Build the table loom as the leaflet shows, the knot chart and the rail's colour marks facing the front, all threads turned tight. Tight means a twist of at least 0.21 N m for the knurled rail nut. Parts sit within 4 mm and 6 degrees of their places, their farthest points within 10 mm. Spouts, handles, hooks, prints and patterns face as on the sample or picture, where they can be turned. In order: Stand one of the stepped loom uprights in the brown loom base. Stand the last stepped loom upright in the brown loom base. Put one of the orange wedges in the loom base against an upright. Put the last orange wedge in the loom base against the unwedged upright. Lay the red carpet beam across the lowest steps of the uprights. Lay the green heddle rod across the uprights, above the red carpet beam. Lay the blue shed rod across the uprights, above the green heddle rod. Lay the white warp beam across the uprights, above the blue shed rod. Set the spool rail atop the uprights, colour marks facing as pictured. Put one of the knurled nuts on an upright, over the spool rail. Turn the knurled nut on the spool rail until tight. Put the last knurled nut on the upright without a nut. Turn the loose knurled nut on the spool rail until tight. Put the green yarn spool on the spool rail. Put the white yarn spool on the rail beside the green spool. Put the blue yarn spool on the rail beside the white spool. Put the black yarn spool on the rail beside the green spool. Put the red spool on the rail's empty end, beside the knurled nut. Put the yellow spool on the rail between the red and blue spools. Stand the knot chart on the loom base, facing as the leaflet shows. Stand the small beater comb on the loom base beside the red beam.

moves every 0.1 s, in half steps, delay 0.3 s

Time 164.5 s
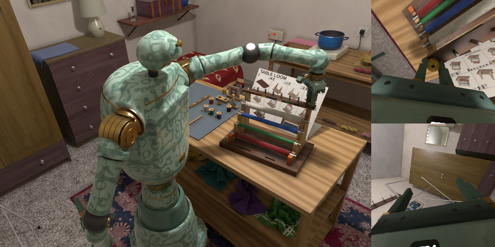C535 R367745468448459575510584553110e411702406 L636678536501600500499500600027e567622559

L498504499501614498500
L499504497501614498500
L499502497501614498500
L501502498502614501500
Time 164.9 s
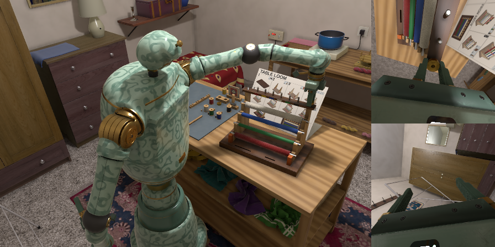C535 R367745468448459575510584553110e411702406 L636678536501600500571500570027e567623560

L499502497503614499500
L499502497501614498500
L498502499500614500500
L499502497500614500500
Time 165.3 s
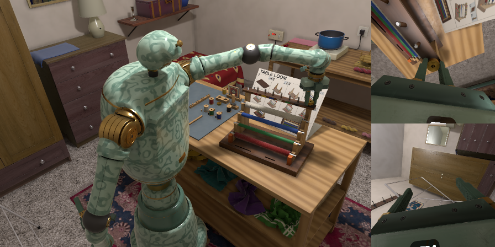C535 R367745468448459575510584553110e411702406 L636678536501600500600499497027e567623560

L499502497500612500500
L498502499500612500500
L498502499500612500500
L498502499500612500500
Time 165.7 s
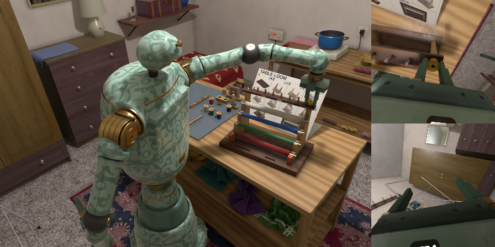C535 R367745468448459575510584553110e411702406 L636678536501600500566499425027e567623560

L498502499500614500500
L498502499500610500500
L498502499501590498500
L498502499501566498511
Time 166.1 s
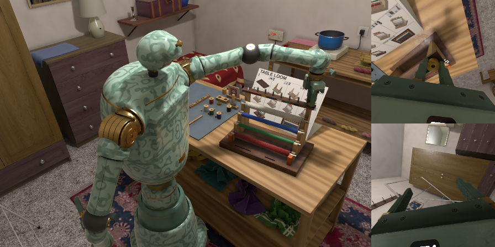C535 R367745468448459575510584553110e411702406 L636678536501600500491500400027e567623560

L498502499500536500500
hold
hold
L500502500501494498500
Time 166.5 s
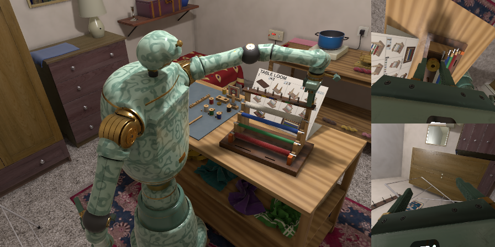C535 R367745468448459575510584553110e411702406 L636678536501600499438500422038e567623561

L500502500501462498500
L500502500500424500500
L499502502499402502500
L500502500500394500500
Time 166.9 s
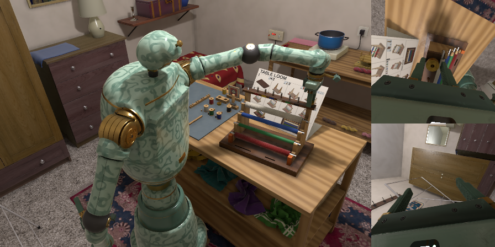C535 R367745468448459575510584553110e411702406 L636678536501600499439500421038e567623561

L500502500500390500500
L497502501500390500500e496492501
L497502501498390499500
L500502500500390500500e498496499
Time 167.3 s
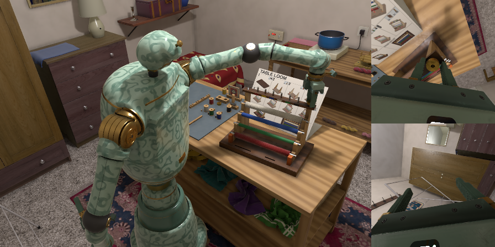C535 R367745468448459575510584553110e411702406 L636678536501600500505500400038e567621559

Re495492488 L500502500500388500500
L500502500500390500500e499496497
L498498499498390499500
Re495494488 L497504501497390501500e499500502
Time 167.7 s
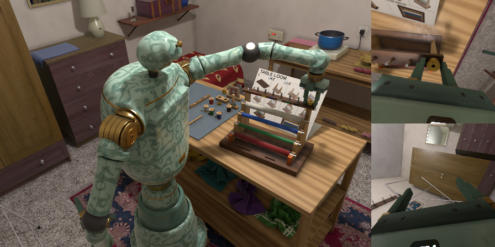C535 R366745468448459575510584553110e411702406 L636678536501600500575499434038e566621559

L500500500498390499500
Re496492492 L497504501500388500500e500498500
L497502501500388500500
L499502502500390500500e501502496
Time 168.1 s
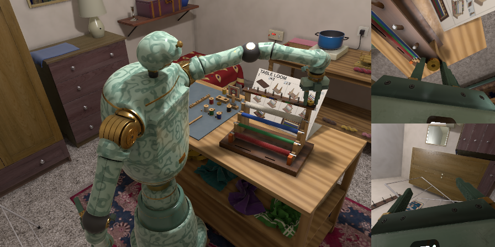C535 R367745468448459575510584553110e411702405 L636678536501600499600499507038e566621559

L500502500498390499500
L500504500498390499500
L498502499500390500500e499496496
L498500499499390502500
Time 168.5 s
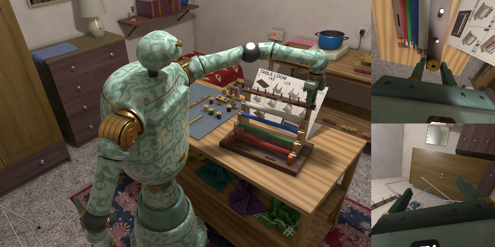C535 R367745468448459575510584553110e411702406 L636678536501600500564499577038e566621559

L499502502498390499500e499498502
L500502500498390499500
L498502499498390499500e499496502
L498502499500390500500
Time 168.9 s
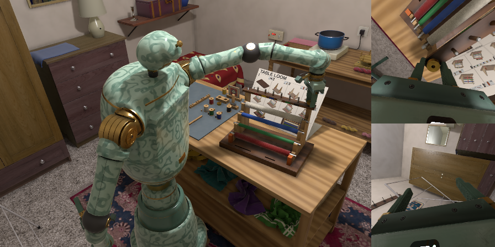C535 R367745468448459575510584553110e411702406 L636678536501600500490500599038e566621559

L500502500500390500500e498496499
L500500500498390499500
L499502502498390499500e498496499
L497500501500394500500
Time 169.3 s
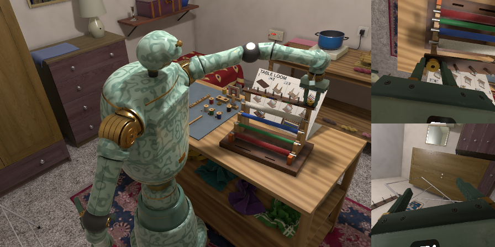C535 R367745468448459575510584553110e411702406 L636678536501600500422501563038e566621559

L498504499500412500500
L499502497500436500500
L500502500500464500500
hold
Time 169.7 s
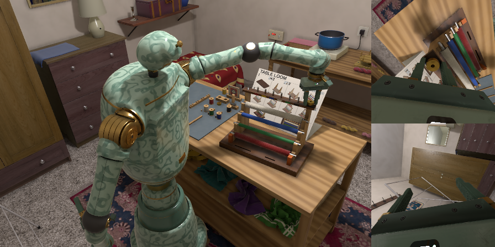C535 R367745468448459575510584553110e411702406 L636678536501600500400501491038e566621559

hold
hold
L498502499500500500462
hold
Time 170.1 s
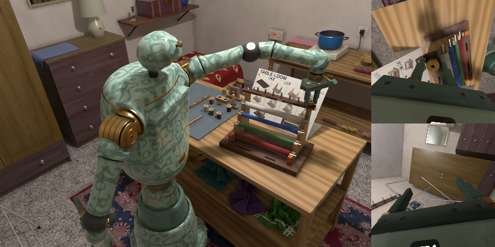C535 R367745468448459575510584553110e411702406 L636678536501600500405501469038e566620558

hold
hold
L498502499500508500500
L498502499500524500500
L497502501500548500500
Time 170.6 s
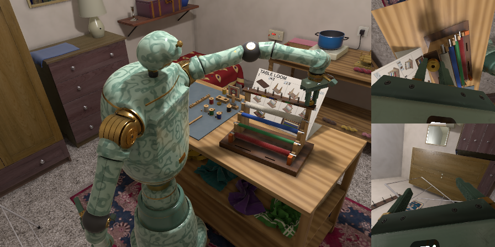C535 R367745468448459575510584553110e411702406 L636678536501600500405501469028e566620558

L497502501500576500500
L500502500500598500500
L500502500500608500500
L499502502500612500500
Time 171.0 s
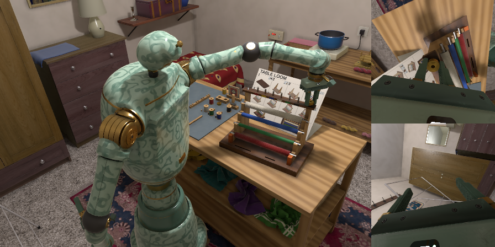C535 R367745468448459575510584553110e411702406 L636678536501600500401501486027e566620559

L499502502500616500500
L499502502500616500500
L500502500501616498500e499494502
L500502500501616498500
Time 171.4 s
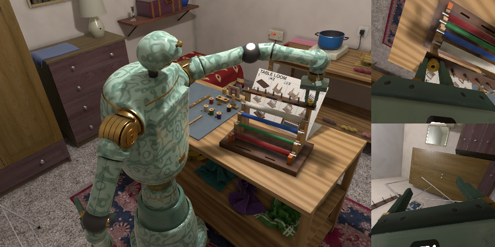C535 R367745468448459575510584553110e411702406 L636678536501600500418501557027e567622560

L500502500501616498500
L500502500503616499500
L500502500503616499500
L500502500503616499500
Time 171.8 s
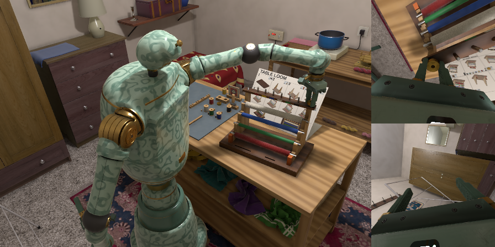C535 R367745468448459575510584553110e411702407 L636678536501600499488501599027e567623560

L500502500503616499500
L501502498503616499500
L501502498503616499500
L499502497501616498500
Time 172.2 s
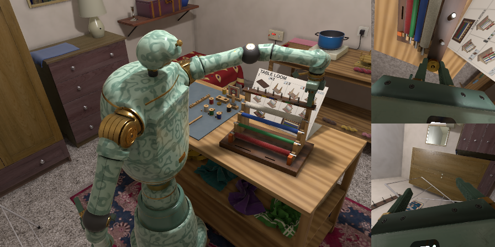C535 R367745468448459575510584553110e411702407 L636678536501600499565500576027e567623560

L499502497501616498500
L499502497501616498500
L499502497501616498500
L499502497500616500500
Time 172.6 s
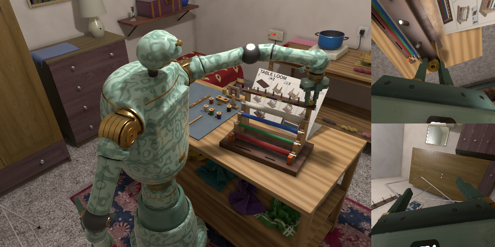C535 R367745468448459575510584553110e411702407 L636678536501600500600499503027e567623560

L499502497500616500500
L499500497501616498500
L497500497501616498500
L499500497500616500500
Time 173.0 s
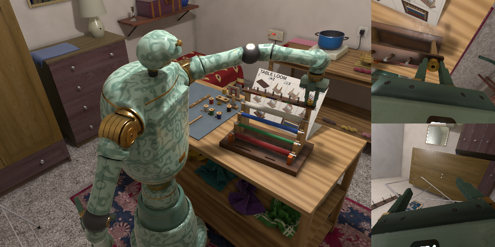C535 R367745468448459575510584553110e411702407 L636678536501600499569499428027e567623560

L499502497500616500500
L498502499503604499500
L498500499500582500500
L498500499500552500500
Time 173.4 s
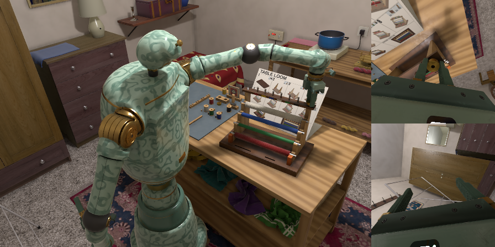C535 R367745468448459575510584553110e411702407 L636678536501600499493499400027e567623560

L498500499500524500500
hold
hold
hold
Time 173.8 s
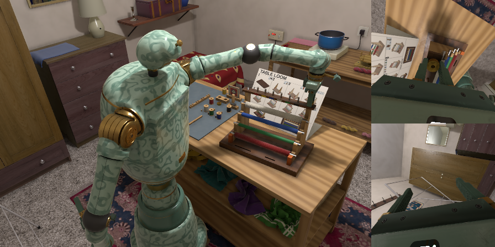C535 R367745468448459575510584553110e411702407 L636678536501600500438500421027e567623560

hold
hold
hold
L496498501
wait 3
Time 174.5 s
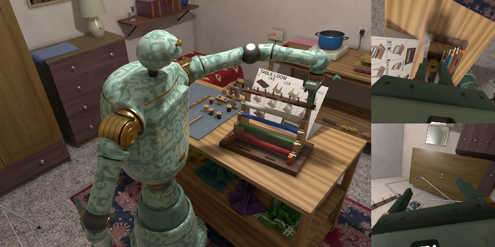C535 R367745468448459575510584553110e411702407 L636678536501600500436500423027e567623560

L498500499500500500511
hold
hold
hold
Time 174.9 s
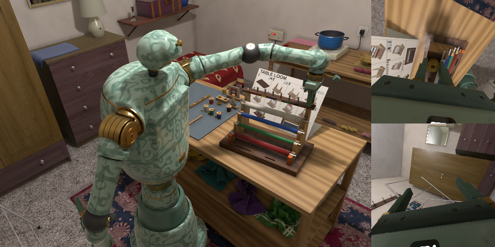C535 R367745468448459575510584553110e411702407 L636678536501600499436500423028e566622561

L500502500500478500500
L498502499500440500500
L498502499500410500500
L498502499500396500500
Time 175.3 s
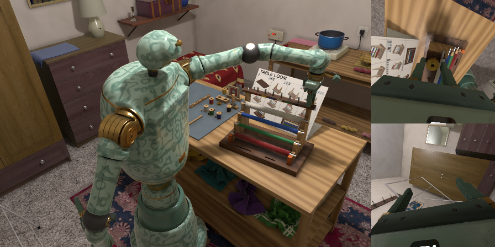C535 R367745468448459575510584553110e411702407 L636678536501600499437500422038e566622560

L499500502500390500500
L499502502500388500500e499494497
L500502500498386499500
L500502500498386499500e498496499
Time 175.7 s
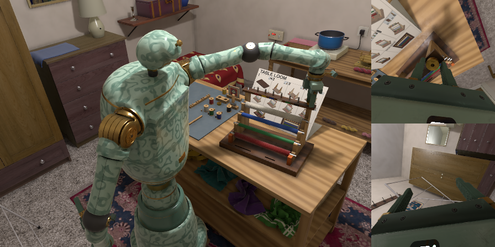C535 R367745468448459575510584553110e411702407 L635678536501600500496500400038e566621560

L500500500500386500500
Re495492490 L497502501499388502500e500498500
L498502499500388500500
L497504501500386500500e498498499
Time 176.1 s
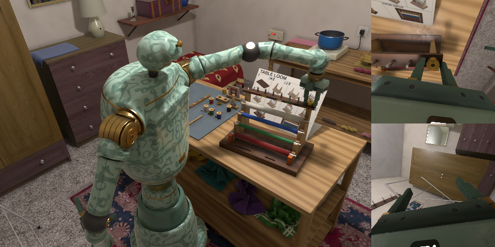C535 R367745468448459575510584553110e411702406 L636678536501600499570499429038e566620560

L500502500500388500500
L499502502498388499500e500500500
L500500500498388499500
Re495492488 L497502501498388499500e499496502
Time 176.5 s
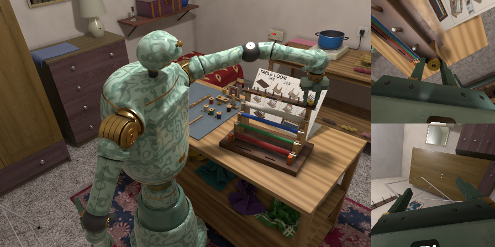C535 R367745468448459575510584553110e411702406 L635678536501600500600499503038e566620559

L498500499500388500500
Re496492492 L497504501500386500500e500498500
L498502499500386500500
L500502500498386499500e499496502
